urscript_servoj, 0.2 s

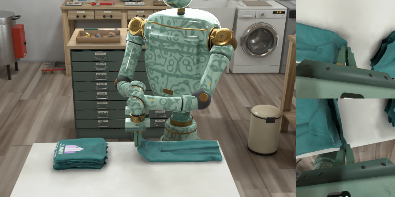R joints 27 7 -48 100 78 -142 72, 364 -41 869, -1 1 -100, 58 -81 -1, 6. L joints 46 5 -54 73 76 -120 -55, 473 40 868, 0 1 -100, 58 -81 -1, 4. Torso joints 405. Base. Camera 1870 1025 1803, -77 -51 -38, -56 83 1
servoj([0.4680, 0.1160, -0.8297, 1.7475, 1.3639, -2.4729, 1.2532]) # right
rq_move(241) # right
servoj([0.8105, 0.0821, -0.9378, 1.2758, 1.3325, -2.0944, -0.9583]) # left
rq_move(245) # left
set_torso([0.405])
set_base([0.000, 0.000, 0.0000])

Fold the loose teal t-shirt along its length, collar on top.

servoj([0.4784, 0.1006, -0.8504, 1.7739, 1.4302, -2.5480, 1.3491]) # right
rq_move(238) # right
servoj([0.8002, 0.1218, -0.9286, 1.3603, 1.3935, -2.1697, -0.8964]) # left
rq_move(250) # left
set_base([0.000, 0.000, -0.0004])
